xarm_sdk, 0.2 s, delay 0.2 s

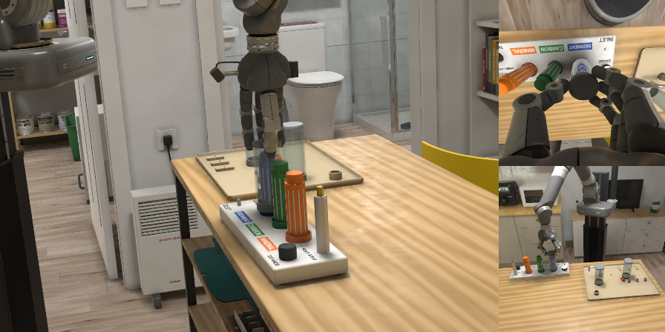R 598 -92 179, -3 3 -100, -37 93 4, 50, tips 0 -34 176, 30 25 177, 0 39 179, -30 26 177. Base. Camera 951 -1618 534, -24 94 -25, 97 23 -7
arm.set_servo_cartesian([598.4, -92.4, 179.3, 177.9, -1.2, -158.2])
arm.set_gripper_position(278)
arm.move_thumb(0.0, -34.4, 176.2)
arm.move_index(30.3, 25.0, 177.0)
arm.move_middle(0.0, 38.7, 178.8)
arm.move_ring(-30.3, 26.0, 176.8)
base.move(0.0, 0.0, 0.0)

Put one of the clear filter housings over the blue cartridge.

arm.set_servo_cartesian([595.5, -92.9, 176.9, 177.6, -1.5, -189.5])
arm.set_gripper_position(195)
arm.move_thumb(0.0, -24.4, 174.1)
arm.move_index(30.3, 23.7, 176.7)
arm.move_middle(0.0, 22.8, 175.7)
arm.move_ring(-30.3, 26.0, 176.5)
base.move(-0.1, 0.0, 0.0)
